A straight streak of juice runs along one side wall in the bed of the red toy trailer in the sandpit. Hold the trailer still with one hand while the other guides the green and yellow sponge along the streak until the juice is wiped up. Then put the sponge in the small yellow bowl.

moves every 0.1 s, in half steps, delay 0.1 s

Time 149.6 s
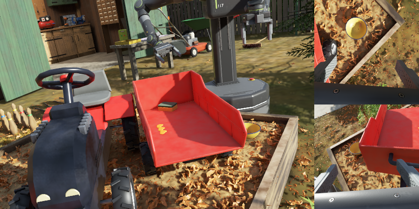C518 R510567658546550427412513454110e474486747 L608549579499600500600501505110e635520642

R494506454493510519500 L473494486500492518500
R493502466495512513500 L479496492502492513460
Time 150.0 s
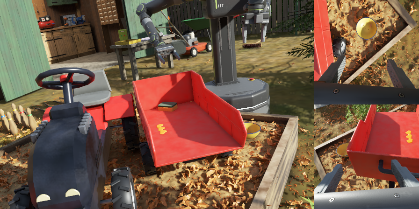C518 R509569649534552422408501460090e476494748 L603548577489599500599511510070e636518640

R494500478497508508500 L486494498502496508460
R497500479498508510500 L488496497502494508460
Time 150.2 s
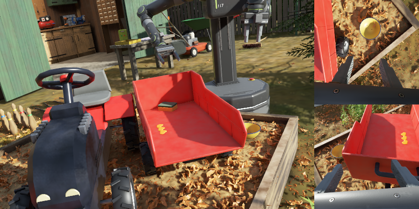C518 R508569646530551420407497464090e477497748 L601548576486599500598514512041e636518640

R493498477496510511500 L488496497501494511466
R491494476495512509500 L488496497500496509500
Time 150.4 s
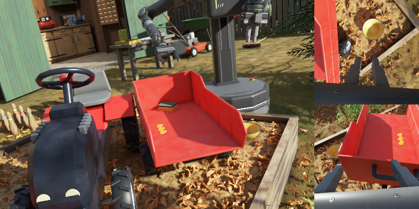C518 R507569644526552418406493466090e478500748 L600547575483598501598517514012e637517639

R487494468494516512500 L480494496502492513500
R474492444491532518500 L460492490506484522500
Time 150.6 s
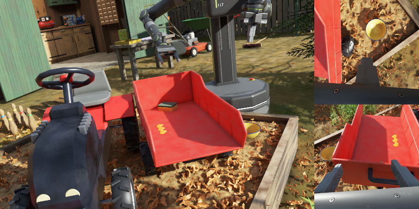C518 R506569641520551416405489471090e480504748 L598547575479598500597521516000e637516639

R462488425487548519500 L446486488507478528500
R457488423488556517500 L442484490510476531500
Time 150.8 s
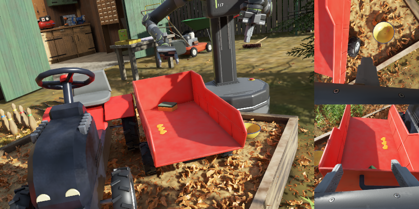C518 R503568633504548413403481486090e483511748 L593546573470595501593529524000e637514638

R460488430490558511500 L445484491512476530500
R465486435491558504500 L448484489512474530500
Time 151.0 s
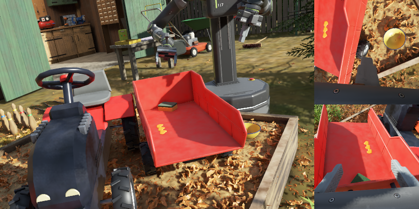C518 R498567625482544412403476508090e490524744 L586545572459591502586538533000e637512637

R471486439492558497500 L450484493514474529500
R476488440494560492500 L453484494515474528500
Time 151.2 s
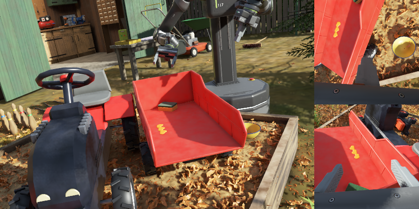C518 R494566618463541417407476529090e498537737 L580543571450586502578545544000e637511636

R481490445497558488500 L453482494517474527500
R487492449499556483500 L455484495519476526500
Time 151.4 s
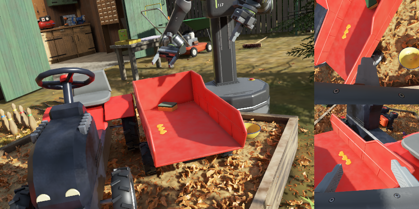C518 R492565611447541426415481550090e506547726 L575541570441581501568549554000e637510635

R493498452497556479500 L458484495521476526500
R498506459499556478500 L460484495520476524500
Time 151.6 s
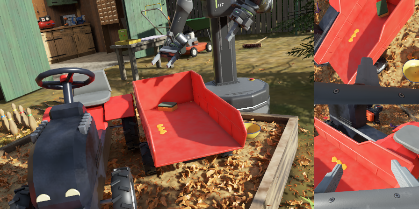C518 R490564605436545438427487567090e513553713 L570540569433574502558551564000e637508635

R502518466498554477500 L463482496520476524500
R503532474495552471500 L463484497522476523500
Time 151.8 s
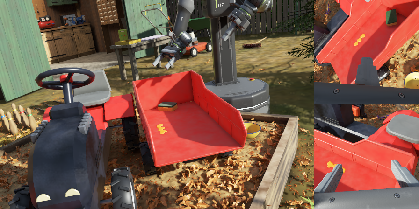C518 R490566601428551452441493581090e519555700 L565538568427568501547550573000e636507634

R505546482494550469500 L464484499524476522500
R506558490493550470500 L464482499524476522500
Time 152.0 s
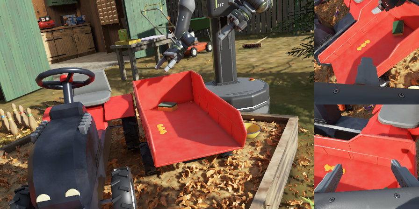C518 R490570598426558466458500591090e522555690 L561537567421561499536547581000e636506634

R510566498493550470500 L465484497525478521500
R512568503495552471500 L466484498525478521500e489492496
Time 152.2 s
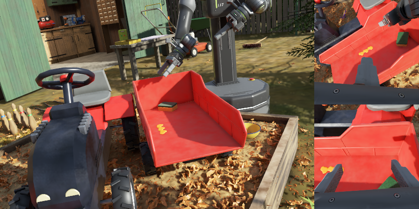C518 R491577597428565478477507597090e524554682 L557535567416555498524541588000e635506634

R513568509496552473500 L466484498525478521500
R516566515498554477500 L467486500527478520500
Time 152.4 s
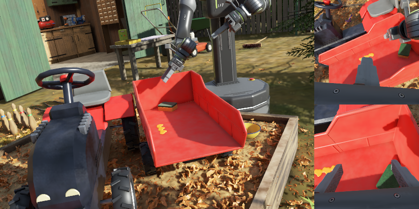C518 R492585597432573491497509600090e525553676 L553534566413548496514533593000e634505634

R517564518501556479500 L469482499527476520500
R522564523502556481500 L467484500527476520500
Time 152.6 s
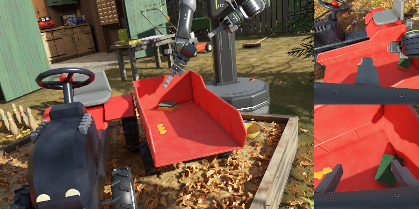C518 R494593599438578505519509598090e526552671 L549532565410542493504524597000e633505634

R524558526504552485500 L467486500525478519500
R521544526506544488500 L471486500520482515500
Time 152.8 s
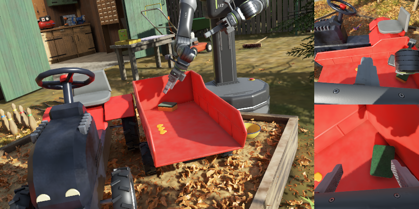C518 R496600602446582518540506592090e527550666 L545531565407536489493513599000e631505635

R519532522505536491500 L479488503517486512500
R514520516502526495500 L485492505512490507500
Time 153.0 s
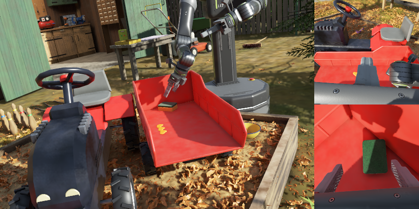C518 R498605604453583529554502584090e528548662 L542530564406532485486506599000e629504636

R510510511501518497500 L491494504507494506500
R505502506 L498494505504496503500
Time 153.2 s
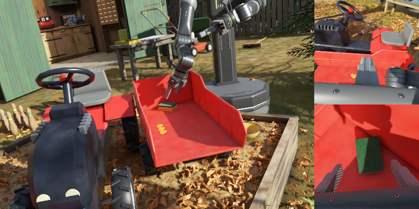C518 R500607605457584533561500579090e528546659 L540530564406530484483501599000e628504636

hold
hold
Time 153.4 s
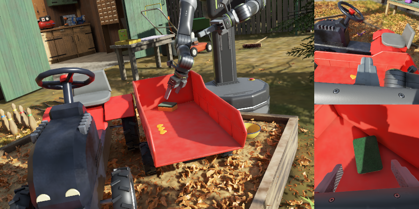C518 R500607606458584534563500578090e528546659 L539530564406530483482500598000e628504637

hold
L504496505
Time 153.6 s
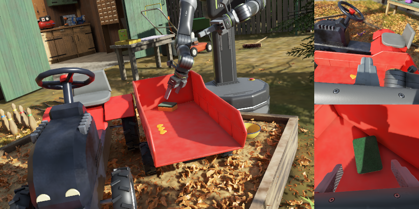C518 R500607606458584534563500578090e528546659 L539530564406530483482500598000e628504637

hold
hold
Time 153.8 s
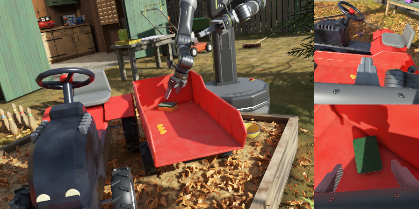C518 R500607606458584534563500578090e528546659 L539530564406530483482500598000e628504637

R501496502
hold
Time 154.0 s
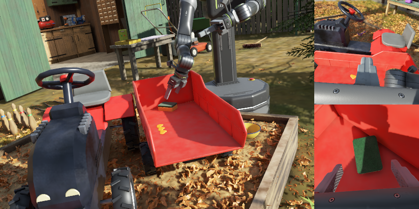C518 R500607606458584534563500578090e528546659 L540530564406530483482500598000e628504637

hold
R497514508500496500500
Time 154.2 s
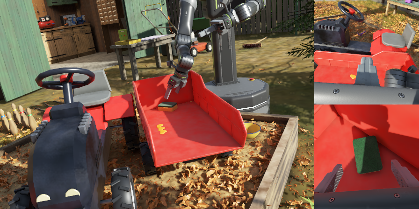C518 R500607606458584534563500578090e528546659 L540530564406530483482500598000e628504637

R493534512500494500500
R490552516500492500500
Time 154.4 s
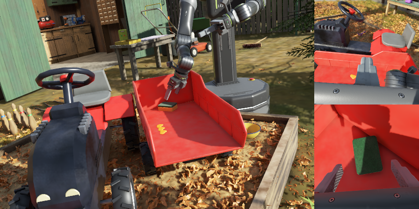C518 R500610607457584534561500579090e528546659 L540530564406530483482500598000e628504637

R487558515500492500500
R487550515500494500500
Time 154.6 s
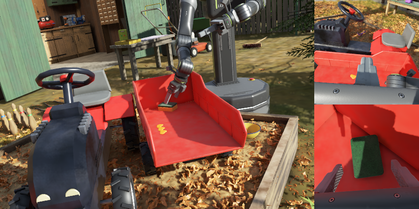C518 R498616609456584533559500581090e529547660 L540530564406530483482500598000e628504637

R489534510
R493522508
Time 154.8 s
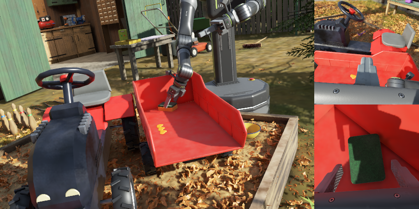C518 R496622610456584532558499582090e529547659 L540530564406530483482500598000e628504637

R496514506
hold
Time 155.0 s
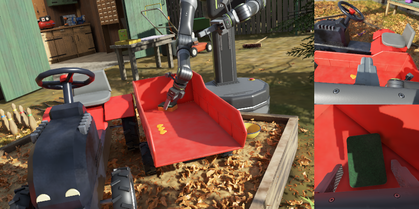C518 R496624610456584532558499582090e530546659 L540530564406530483482500598000e628504637

R501498502
R501496502500500500460
